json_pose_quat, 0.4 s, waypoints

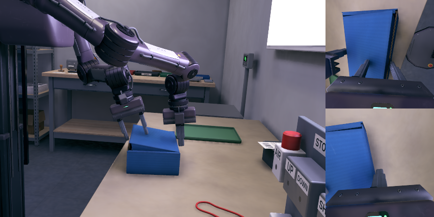R 536 -38 72, 14 0 -99, 99 -8 14, 0. L 377 -32 93, 35 0 -94, -94 0 -35, 60. Base. Camera 415 -1121 408, 4 98 -20, 100 -3 6
{"right": {"position": [0.536, -0.038, 0.072], "rotation": [0.048, 0.732, 0.678, 0.049], "gripper": 0.000}, "left": {"position": [0.377, -0.032, 0.093], "rotation": [0.127, -0.696, 0.695, -0.124], "gripper": 0.060}, "base": [0.000, 0.000, 0.000]}

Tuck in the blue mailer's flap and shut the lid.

{"right": {"position": [0.536, -0.037, 0.071]}, "left": {"position": [0.377, -0.032, 0.069], "rotation": [0.127, -0.697, 0.695, -0.124]}}
